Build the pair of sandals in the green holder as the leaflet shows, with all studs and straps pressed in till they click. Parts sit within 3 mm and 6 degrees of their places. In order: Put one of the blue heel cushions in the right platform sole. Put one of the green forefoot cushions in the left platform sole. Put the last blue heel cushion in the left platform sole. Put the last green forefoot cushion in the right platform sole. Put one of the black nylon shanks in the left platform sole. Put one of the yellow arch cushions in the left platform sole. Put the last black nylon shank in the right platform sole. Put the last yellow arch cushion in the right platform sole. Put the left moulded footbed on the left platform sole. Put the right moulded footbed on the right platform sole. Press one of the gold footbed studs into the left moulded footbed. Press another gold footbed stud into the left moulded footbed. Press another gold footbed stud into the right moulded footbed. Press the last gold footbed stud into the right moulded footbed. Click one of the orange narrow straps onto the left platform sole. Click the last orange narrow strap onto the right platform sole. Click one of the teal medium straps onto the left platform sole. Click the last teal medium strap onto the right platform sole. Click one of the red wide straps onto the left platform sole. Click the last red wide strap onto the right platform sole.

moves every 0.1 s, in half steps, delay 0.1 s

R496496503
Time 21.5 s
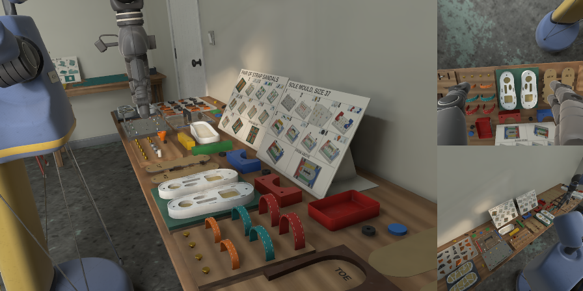C518 R450542477500600500478500597152t500408677i515590678m485590678e348435441

R498496502
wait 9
R496498503
R496500501
R496502501502502500500
R494504501502504500500
R494506501502504500500
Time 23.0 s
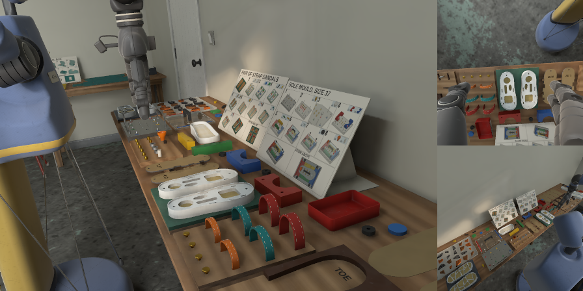C518 R449542477500600501478499598152t500408677i515590678m485590678e347436440

R494506501502504500500
R494508501504504499500
R492510503504506499500
R492512503506506499500
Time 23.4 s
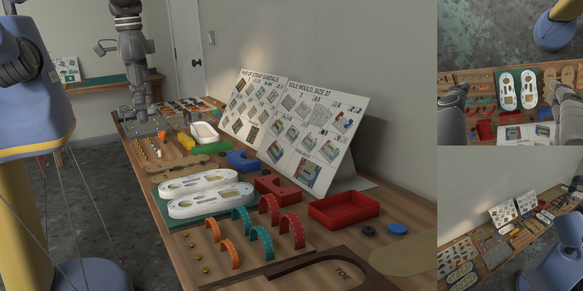C518 R449544477500600503481497598152t500408677i515590678m485590678e346438438

R492516503506506499500e496534478
R492518503506508501500e496538476
R493518505506508501500e496536478
R493520505506508501500e496538478
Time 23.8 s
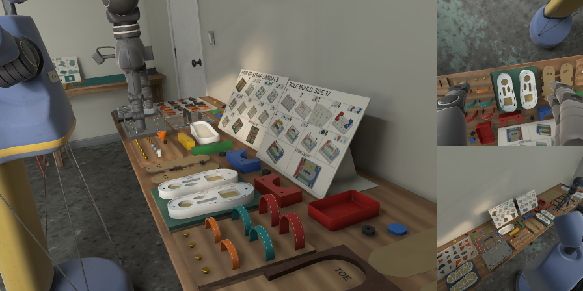C518 R448548477501600507486493599152t500408677i515590678m485590678e345444435

R493522507506508499500e496540478
R494524509508508501500e496542476
R494526511508508501500e498544476
R495526515508510501500e498548476
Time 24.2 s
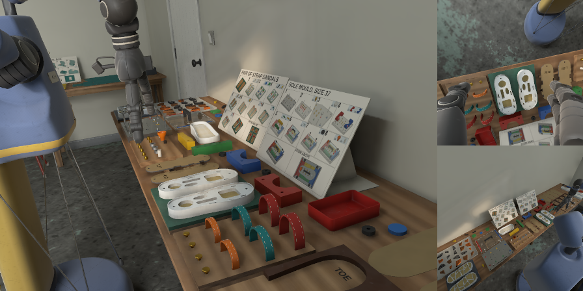C518 R447554478501599513492487599152t500408677i515590678m485590678e344452430

R495528517508510501500e500550478
R495530519511510502500e500552478
R496530523511510502500e502552479
R499532527511508502500e504556479
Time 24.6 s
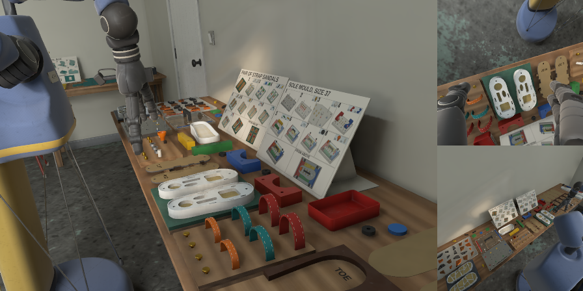C518 R446560481501598519499481598152t500408677i515590678m485590678e344462426

R499532529511508502500e509558480
R500532533511508502500e509558480
R501532536511510504500e511558482
R501532540511508504500e513560483
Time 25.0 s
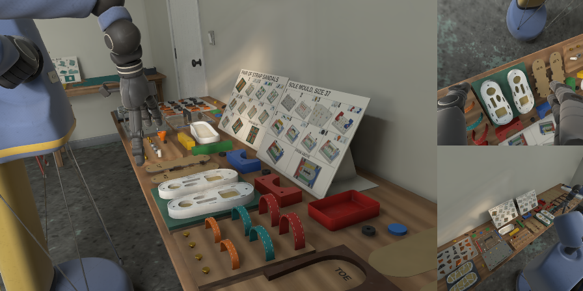C518 R446568487501596527506473596152t500408677i515590678m485590678e345474421

R502532544511508504500e518560487
R505530548511508504500e520558488
R506530552511508504500e525560491
R506530556511506504500e527560493
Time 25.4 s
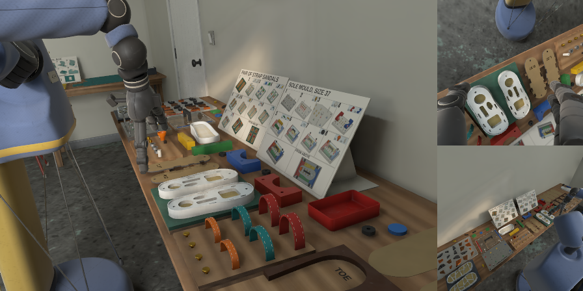C518 R447575496499594535513465593152t500408677i515590678m485590678e350487419

R505528560511506504500e528554497
R505526562511506506500e533550500
R506522566511504506500e537552501
R509520570509504506500e543554502
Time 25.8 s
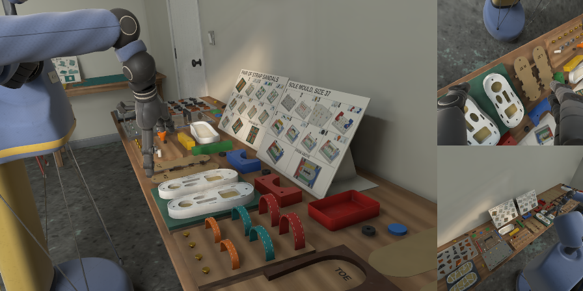C518 R449582509498591542519459589152t500408677i515590678m485590678e357500418

R507518572509504506500e544550506
R506516574509502506500e546546508
R506512576509502504500
R506510578507502505500
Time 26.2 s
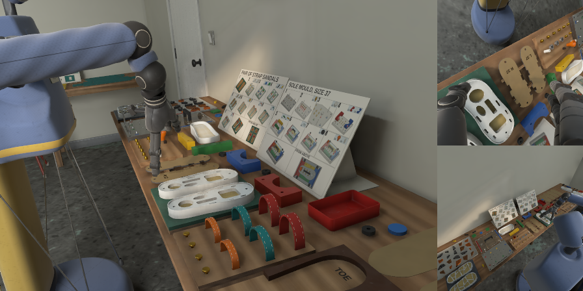C518 R451586524494587548523454586152t500408677i515590678m485590678e367511419

R504508579505500507500
R503506581505500507500e556534518
R503504581505500505500e556520518
R501500583505498505500e561518523
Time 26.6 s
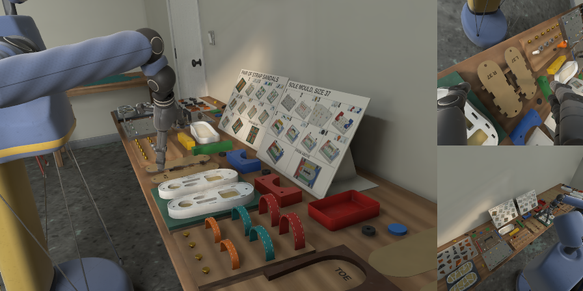C518 R452589540490585552527452584152t500408677i515590678m485590678e380520423

R498496588503498506500e566522528
R498494586501498506500e565518531
R496494578501498506500e558512530
R494494576499498506500e563502533
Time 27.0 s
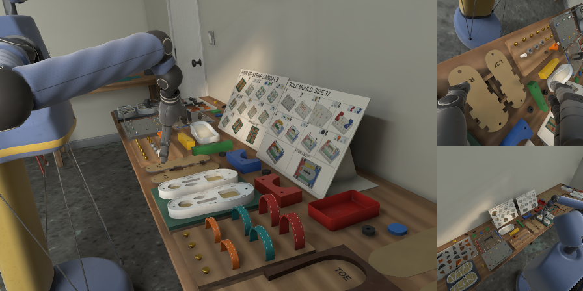C518 R452589557486583553528452583152t500408677i515590678m485590678e394524429

R493492574499498504500e563500535
R491490573498498502500e561496535
R489488571496498503500e560490538
R488488567494498503500e563486541
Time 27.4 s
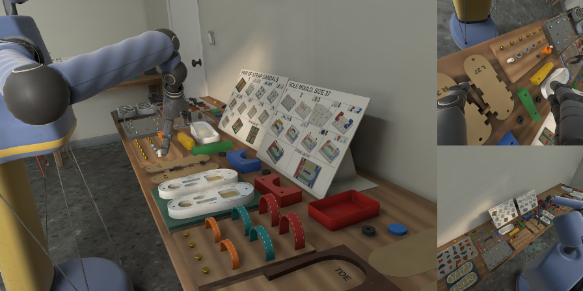C518 R451588575481584552528454584152t500408677i515590678m485590678e412524440

R487488563494498503500e558480540
R487488561494496503500e557478542
R486488557494498501500e552474539
R486488554492498501500e549474544
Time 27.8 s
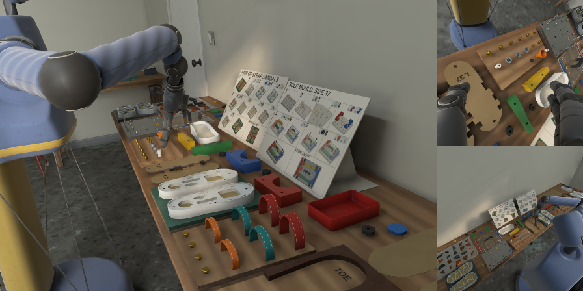C518 R449586587479585548527458587152t500408677i515590678m485590678e422520448

R485488550490498500500e547468544
R484490546490498500500e546462542
R485490541490500500500e540460541
R487486539489500498500e539456544
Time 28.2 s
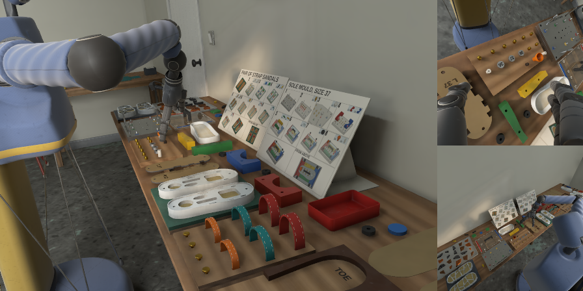C518 R446585597478588542526464590152t500408677i515590678m485590678e433513458

R484492535489500498500e534460542
R486488533489500498500e532458541
R487490529489500496500e528452542
R488492525489500496500e524452542
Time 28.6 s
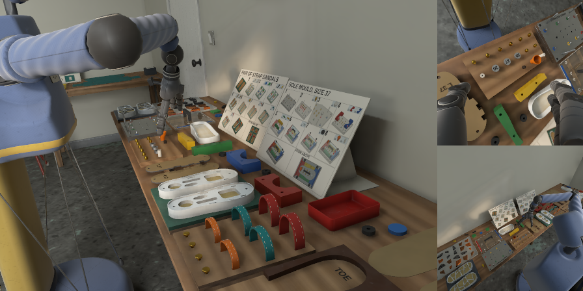C518 R443583604479591535526471592152t500408677i515590678m485590678e442503468

R490490520487500496500e523452538
R491492518487502496500e520450543
R491492516489502494500e516450540
R492492514489502494500e513452536
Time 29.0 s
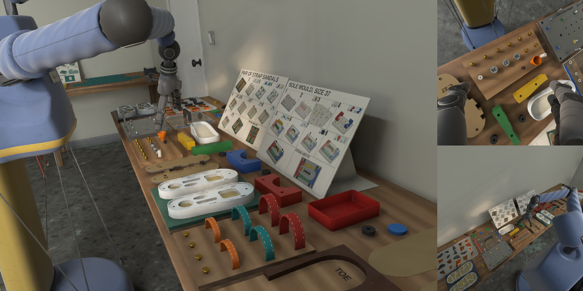C518 R442582608481595527526479594152t500408677i515590678m485590678e447492478

R492492512489502494500e513456536
R494494509489502496500e509454537
R495492507489504494500e507452535
R497492505489504494500e504454534
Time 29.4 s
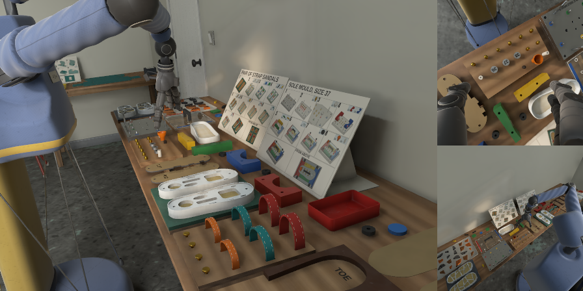C518 R440581610485597519527485595152t500408677i515590678m485590678e450482487

R496492503491504494500e502460530
R498494502491502494500e503466526
R500492500491502494500e501464526
R500494500491504496500e499464527
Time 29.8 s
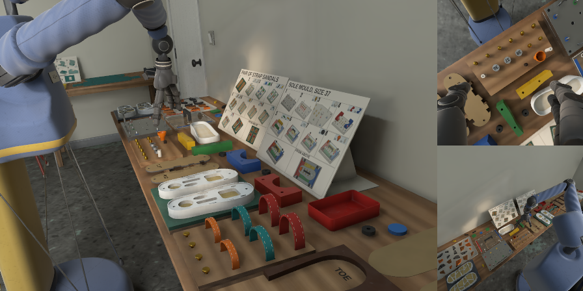C518 R441580611490599513529491595152t500408677i515590678m485590678e451472495

R498492500491504496500e498466523
R498494500493502495500e497472519
R500492500493502493500e498472521
R500494498493504495500e497474517
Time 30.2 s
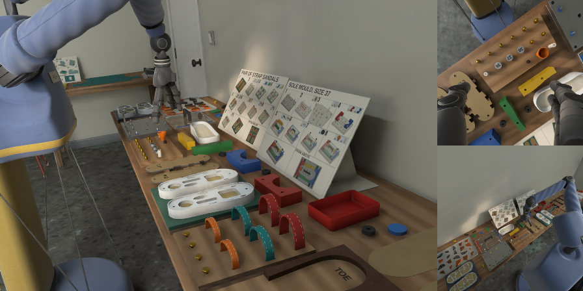C518 R441579610494600507531495595152t500408677i515590678m485590678e450464500

R500494498495504495500
R500494498495502497500e496480511
R500494498495502497500e494478513
R500494500495502497500
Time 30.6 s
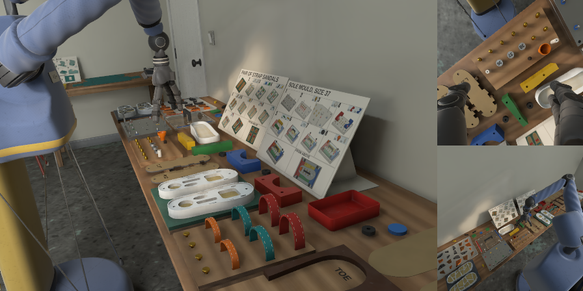C518 R442578609497600503533498594152t500408677i515590678m485590678e450459504

R498496500
R500496500497500496500
R500496498e496492503
hold
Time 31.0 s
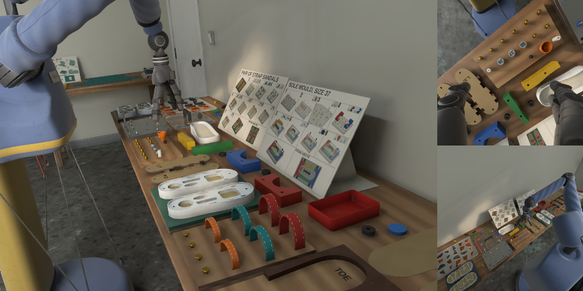C518 R442578609500600500534500594152t500408677i515590678m485590678e449455507

hold
hold
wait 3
R494496503
hold
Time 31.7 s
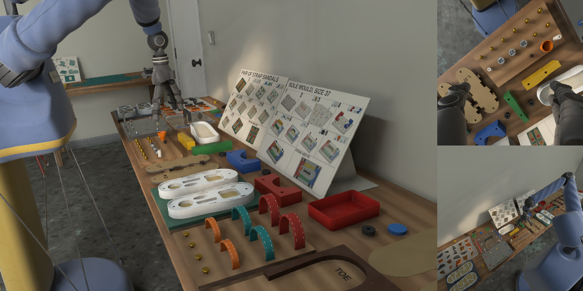C518 R442578609500600500534500594152t500408677i515590678m485590678e449455507

hold
hold
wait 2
Re504500499
Re506494501
